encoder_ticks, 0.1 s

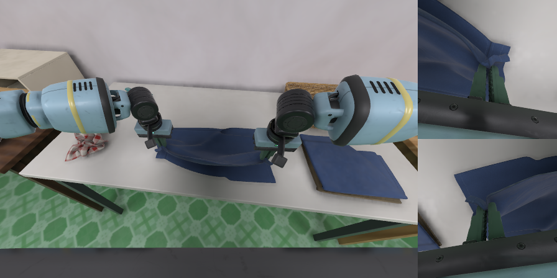R joints 126 44 -107 117 84 -77 78, 464 -186 131, 11 -2 -99, 7 100 -1, 5. L joints 120 35 -108 95 85 -71 59, 552 183 85, 12 0 -99, 4 100 1, 6. Torso joints 400. Base. Head 0 50. Camera 193 0 540, 64 0 -77, 0 -100 0
3479,2544,836,3384,3006,1173,2935,5,3417,2450,820,3133,3014,1245,2720,6,400,0,0,2048,2047,2617

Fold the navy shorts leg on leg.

3500,2521,849,3301,3092,1146,2851,5,3421,2424,835,3068,3071,1207,2671,6,401,0,0,2048,2047,2616
